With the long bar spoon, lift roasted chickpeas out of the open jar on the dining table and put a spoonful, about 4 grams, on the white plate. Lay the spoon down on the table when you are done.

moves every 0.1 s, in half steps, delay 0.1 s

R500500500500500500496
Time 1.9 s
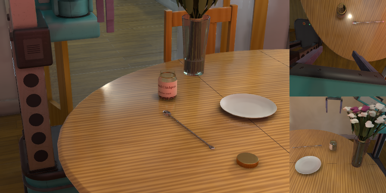C525 R466594596500600500531500405128e458534617

R506502496500504500500
R516508492500512500485
R533516481500524500500
R547526471500536500482
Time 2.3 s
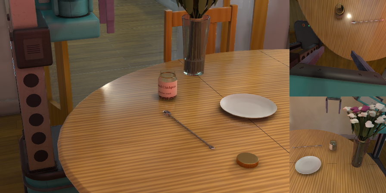C525 R468595594500600500526500403113e459534616

R565538460500550500500
R579550452500560500484
R590560445500566500500
R596568443500568500487
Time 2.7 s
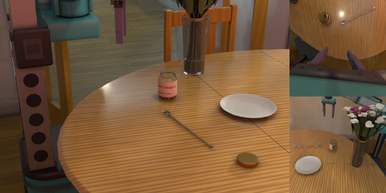C525 R482604585500600500489500401081e471540608

R596576443498566498500
R594582443498564498489
R590586443498558498500
R588590445500552500491
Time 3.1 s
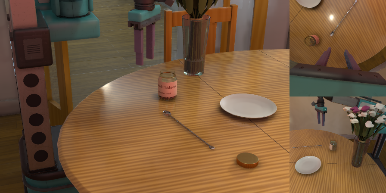C525 R502620573500600500445500416057e488553596

R586594447500546500500
R584598449498542498495
R577598454498536498500
R569596460498528498500
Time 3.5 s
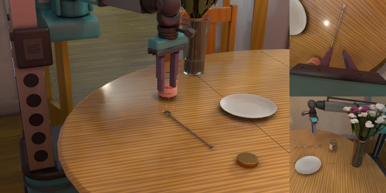C525 R520641562500600500421500438043e505570584

R557586464500520498500
R543574473500514498497
R531554481498508500500
R522538489498506500500
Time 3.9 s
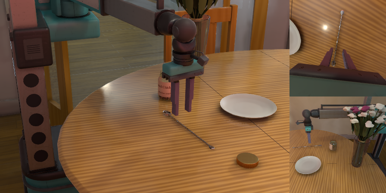C525 R530658555500600501413500450040e516586576

R512520494
hold
R500502500
hold
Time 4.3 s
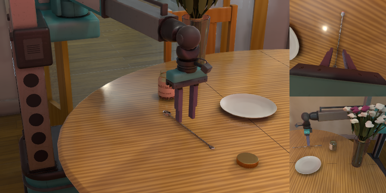C525 R533662554500600500412500452040e519591575

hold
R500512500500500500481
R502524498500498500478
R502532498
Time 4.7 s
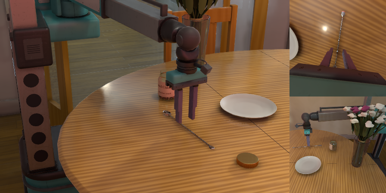C525 R533663554500600500412500452040e519591575

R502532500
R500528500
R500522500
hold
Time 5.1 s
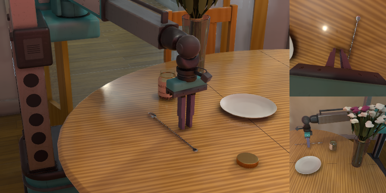C525 R533670554500600500413500451018e519597575

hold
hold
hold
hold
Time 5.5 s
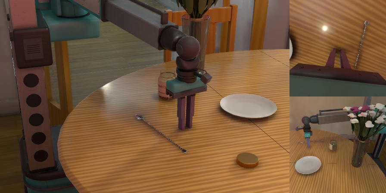C525 R533670554500600500413500451018e519598575

R496492500
R486480496500500500505
R462470489
R437472484500500500510
R425482480
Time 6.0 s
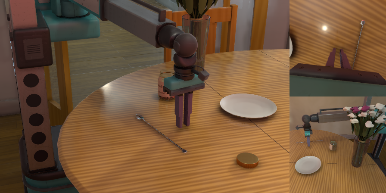C525 R529667553500600500413500451024e516595574

R425490478500500500503
R435494482
R448496486
R466498491
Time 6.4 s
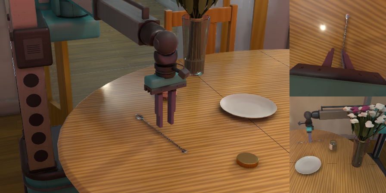C525 R514664549500600500413500451031e502593571

R478500495
R490500498
hold
hold
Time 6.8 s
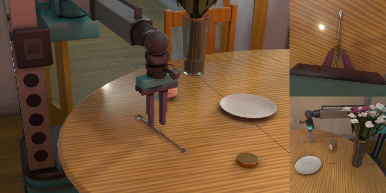C525 R509664548500600500413500451031e497593570

hold
R500506500500496500490
R500514502500492500487
R500522502500492500500
R502528502500494500500
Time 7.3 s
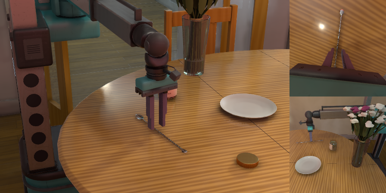C525 R509666548500600500415500448031e497594570

R502526500
R500520500
R500510500
hold
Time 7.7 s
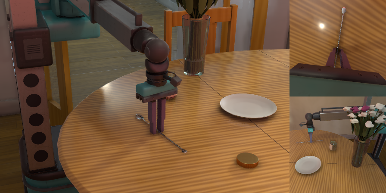C525 R509670548500600500416500446018e498598570

hold
R500506500500500500482
hold
hold
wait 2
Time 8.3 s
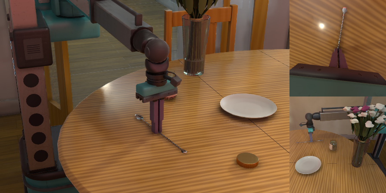C525 R509670548500600500416500446003e498598570

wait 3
R506492508500498500500
R515476518498492498500
R527454531496484496500
R537440545494478494500
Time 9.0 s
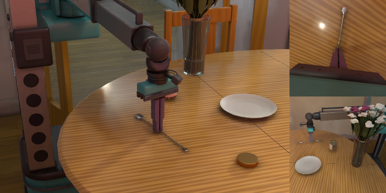C525 R510668549501600499417500444003e498596572

R548426561492472494500
R554416572490466492500
R559412584490462490500
R559414590492460488500
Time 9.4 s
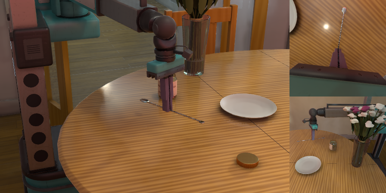C525 R520653561506600494430500429003e503584587

R559420596494458486500
R557430604494456484500
R556444612494452484500
R554456616493450482500
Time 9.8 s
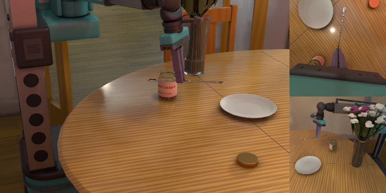C525 R532637581517598491454500411003e505570608

R548468613495454482500
R539474603498458484500
R529482585500464488500
R522486569502472490500
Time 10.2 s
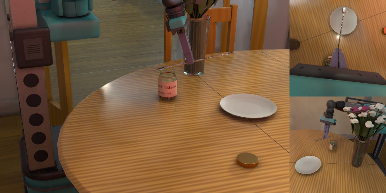C525 R542629604531595495486499401003e504566627

R513490548502480492500
R507494530502486494500
R504498516
R502498508
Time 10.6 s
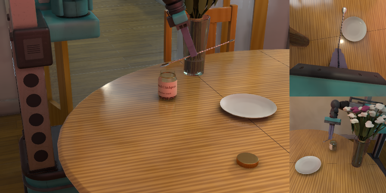C525 R545627615537593501502500400003e503565633

R502500502500498500500
R500500500
R500500500500500500500
hold
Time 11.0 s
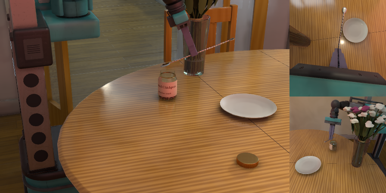C525 R545627616538593502504500400003e503565634

hold
R500498500500500494500
R502496502500498486500
R500492504501496476500
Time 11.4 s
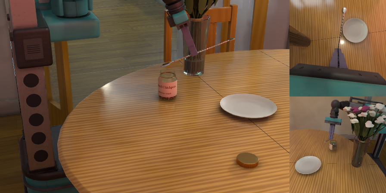C525 R545627616539592501503500400003e502566634

R498490504501496468500
R496488502503498464500
R490490500503500462500
R486490498503500462500
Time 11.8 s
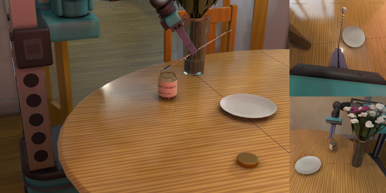C525 R545625617557582503505500400003e490570634

R480490499503500460500
R476492499501500460500
R474494499501500462500
R472498499503500462500
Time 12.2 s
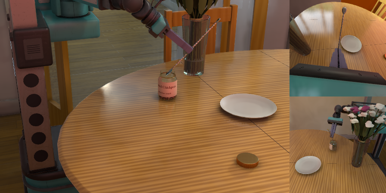C525 R541623617578563504506500400003e474580635

R472502499503500462500
R470504497503500462500
R470504497503500462500
R470508499503500462500
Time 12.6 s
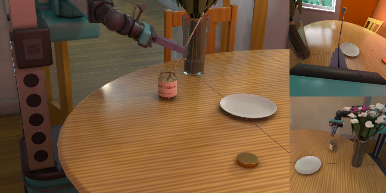C525 R535623616592539505505500400003e460594635

R470512499503500464500
R476520499501500470500
R484526498501498480500
R494530500500498494500
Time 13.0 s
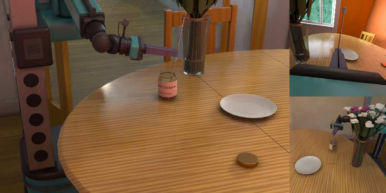C525 R529626616599514505505500400003e452610635

R498534500500500506500
R502532502500500514500
R502528502499500520500
R504522502499500526500
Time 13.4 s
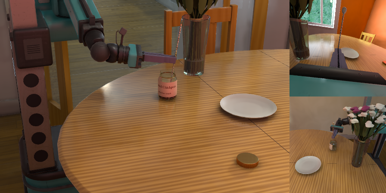C525 R528632616599515506506500400003e451615634

R506514502499500532500
R510502500497500534500
R514492500497500532500
R516488502497500532500
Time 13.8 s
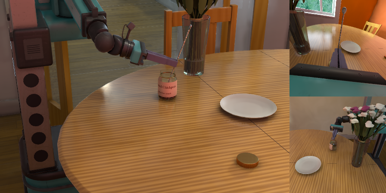C525 R530635616593535506506500400003e455606635

R518486501497500530500
R520488501497500530500
R520492499499500530500
R516494500499500524500
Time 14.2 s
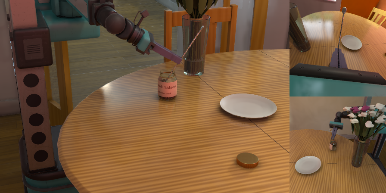C525 R533633616583555505506500400003e464592635

R512494502498500514500
R506496502500500506500
R502498500500500502500
hold
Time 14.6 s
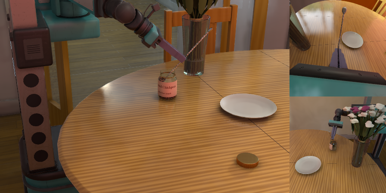C525 R536632616576565504506500400003e470586635

hold
hold
hold
R500500500500500502500
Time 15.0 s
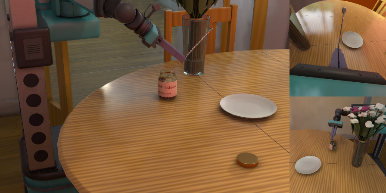C525 R536632616576565504506500400003e470586635

hold
hold
hold
hold
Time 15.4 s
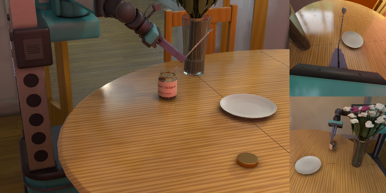C525 R536632616576565504506500400003e471586635

hold
hold
hold
hold
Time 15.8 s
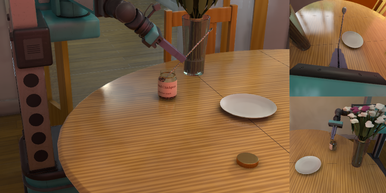C525 R536632616576565504506500400003e471586635

R506500502500500504500
R510500502498500510500
R516500502499500518500
R518500501499500522500
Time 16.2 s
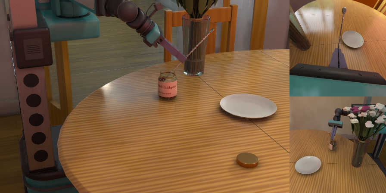C525 R537632616574568504506500400003e473584635

R518502501499500524500
R518502501499500524500
R518502501499500522500
R520502501499500520500
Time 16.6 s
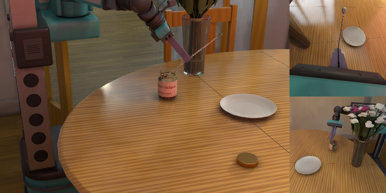C525 R541632617562579504506500400003e483578635

R518504501499500518500
R516504502499500518500
R514504502499500518500
R512506502499500520500
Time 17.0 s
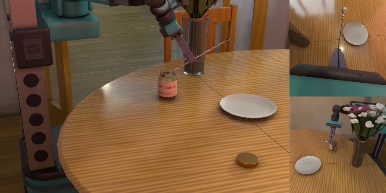C525 R544633617550586503506500400003e494574634

R510510500499502520500
R510512498501504520500
R508514488503512520500
R507512478505520518500
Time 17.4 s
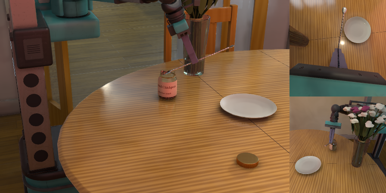C525 R547635617537593502504500400003e504572634

R503510474506522514500
R501506478506518508500
R500502488504510504500
R500500496
